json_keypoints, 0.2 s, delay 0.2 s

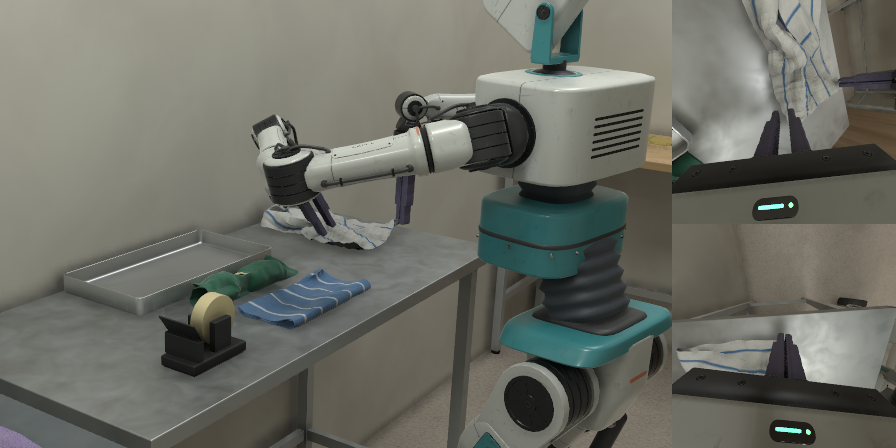R 508 -131 854, 0 3 -100, -100 3 1, 2. L 516 115 881, -4 -57 -82, -12 -81 57, 16. Base. Camera -838 1486 1446, 67 -69 -28, -71 -70 3
{"right": {"points": [509.0, -134.5, 973.8, 519.4, -130.9, 853.8, 497.5, -130.3, 853.9]}, "left": {"points": [521.3, 183.7, 979.0, 514.3, 100.4, 891.1, 518.6, 129.5, 870.5]}, "base": [0.0, 0.0, 0.000]}

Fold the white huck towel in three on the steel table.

{"right": {"points": [509.0, -134.5, 973.7, 519.9, -130.9, 853.7, 497.1, -130.4, 853.9]}, "left": {"points": [519.2, 181.9, 981.1, 513.1, 88.4, 899.7, 517.8, 141.1, 863.8]}}
